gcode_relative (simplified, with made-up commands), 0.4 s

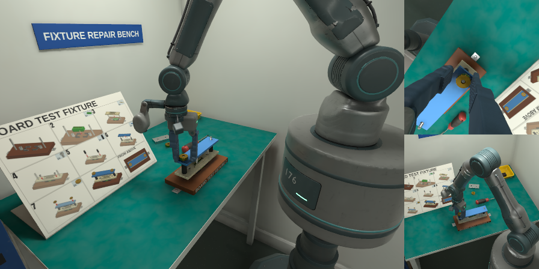R 463 -202 109, 1 0 -100, 89 -45 1, 38. Base. Camera 589 408 483, -29 -85 -43, -95 32 0

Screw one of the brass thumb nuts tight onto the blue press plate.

G91 G1 X-3.9 Y12.8 Z0.4 A-0.3 B0.2 C49.2 S38.4
